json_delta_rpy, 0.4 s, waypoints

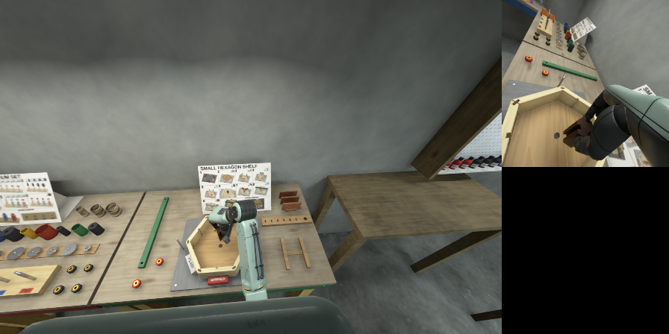R -72 468 175, 1 0 -100, -81 59 -1, 19, tips 20 30 148, 20 82 149, 8 54 76, -13 52 67. Base. Head 86 42. Camera 35 84 902, 5 74 -67, 100 -7 0

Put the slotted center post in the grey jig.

{"arm": {"position": {"x": -23.4, "y": -5.9, "z": -27.7}, "rotation": {"roll": 0.0, "pitch": 0.4, "yaw": 5.6}, "grip": 0.04, "thumb": {"thumb_x": 2.1, "thumb_y": 23.7, "thumb_z": -6.8}, "index": {"index_x": 3.3, "index_y": -23.7, "index_z": -6.9}, "middle": {"middle_x": 0.0, "middle_y": -0.7, "middle_z": -0.3}, "ring": {"ring_x": 0.0, "ring_y": 0.1, "ring_z": 0.0}}, "base": {"forward": 0.1, "left": 0.0, "turn_left": 0.0}, "head": {"pan": -0.1, "tilt": 0.0}}
